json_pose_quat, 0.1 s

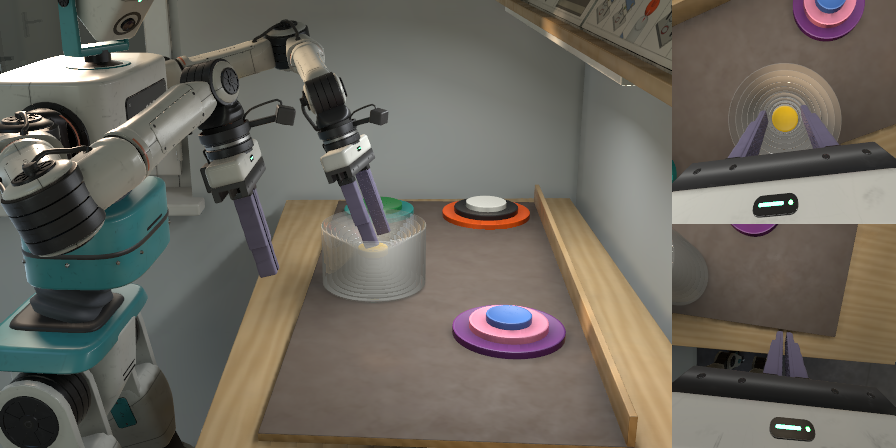R 375 -240 171, 25 0 -97, 1 -100 0, 5. L 506 86 105, 34 -8 -94, -23 -97 0, 62. Base. Camera 597 -1339 603, -11 94 -32, 99 11 -2
{"right": {"position": [0.375, -0.240, 0.171], "rotation": [0.002, -0.992, -0.004, -0.125], "gripper": 0.005}, "left": {"position": [0.506, 0.086, 0.105], "rotation": [0.019, 0.978, -0.112, 0.174], "gripper": 0.062}, "base": [0.000, 0.000, 0.000]}

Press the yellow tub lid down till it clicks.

{"right": {"gripper": 0.008}, "left": {"position": [0.506, 0.086, 0.107], "rotation": [0.020, 0.979, -0.112, 0.169], "gripper": 0.022}}
